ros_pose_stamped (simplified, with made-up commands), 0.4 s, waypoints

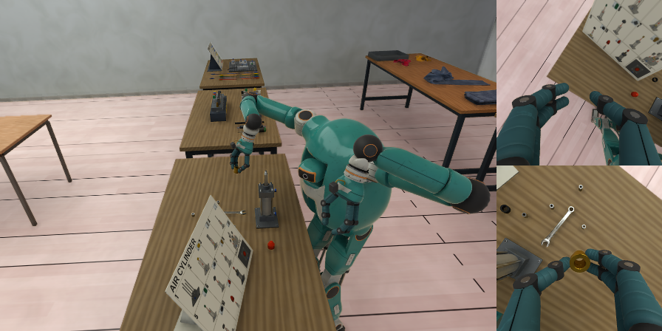R 390 -228 185, 37 -2 -93, 28 -95 13, 19, tips 0 -20 144, 12 17 147, -12 17 146. L 331 421 338, 42 8 -91, 16 -99 -2, 30, tips 0 24 146, 12 -23 147, -12 -23 147. Base. Camera 778 973 940, -30 -81 -51, -93 36 -3
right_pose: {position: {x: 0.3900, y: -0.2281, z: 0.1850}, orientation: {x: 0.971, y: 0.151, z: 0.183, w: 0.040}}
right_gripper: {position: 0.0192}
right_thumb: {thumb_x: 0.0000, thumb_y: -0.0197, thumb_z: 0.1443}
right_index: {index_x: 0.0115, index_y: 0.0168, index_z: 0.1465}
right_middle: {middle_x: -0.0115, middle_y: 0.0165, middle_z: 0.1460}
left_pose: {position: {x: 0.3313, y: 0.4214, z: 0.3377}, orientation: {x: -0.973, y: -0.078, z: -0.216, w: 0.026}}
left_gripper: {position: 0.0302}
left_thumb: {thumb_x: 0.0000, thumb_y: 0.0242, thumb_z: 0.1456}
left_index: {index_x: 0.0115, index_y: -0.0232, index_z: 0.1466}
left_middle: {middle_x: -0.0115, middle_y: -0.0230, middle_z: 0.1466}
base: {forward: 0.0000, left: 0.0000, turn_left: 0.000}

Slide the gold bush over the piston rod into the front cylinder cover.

right_pose: {position: {x: 0.3349, y: -0.1218, z: 0.2694}, orientation: {x: 0.987, y: 0.141, z: 0.073, w: 0.015}}
right_gripper: {position: 0.0043}
right_thumb: {thumb_x: 0.0000, thumb_y: 0.0087, thumb_z: 0.1297}
right_index: {index_x: 0.0115, index_y: -0.0082, index_z: 0.1346}
right_middle: {middle_x: -0.0115, middle_y: -0.0054, middle_z: 0.1361}
left_pose: {position: {x: 0.3313, y: 0.4215, z: 0.3378}, orientation: {x: -0.973, y: -0.078, z: -0.217, w: 0.026}}
left_gripper: {position: 0.0300}
left_thumb: {thumb_x: 0.0000, thumb_y: 0.0248, thumb_z: 0.1458}
left_index: {index_x: 0.0115, index_y: -0.0233, index_z: 0.1465}
left_middle: {middle_x: -0.0115, middle_y: -0.0227, middle_z: 0.1467}
